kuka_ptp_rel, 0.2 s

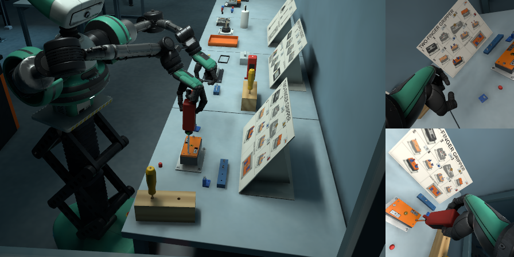R joints 126 17 -110 98 -100 74 -121, 514 2 267, 6 -30 -95, 96 28 -3, 37, tips 13 18 125, 24 70 125, 7 70 125, -10 43 56, -20 39 54. L joints 62 87 -51 130 68 -68 45, 440 298 208, 1 -1 -100, -100 1 -1, 9, tips 18 -30 106, 18 -64 108, 6 -43 74, -10 -40 66, -21 -39 60. Torso joints 297. Base. Camera 975 -943 883, -36 75 -55, 90 43 0

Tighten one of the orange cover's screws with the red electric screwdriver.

R: PTP_REL {A1 0.02, A2 0.13, A3 -0.01, A4 0.14, A5 -0.03, A6 -0.01, A7 0.01}
R: GRIP(21.7)
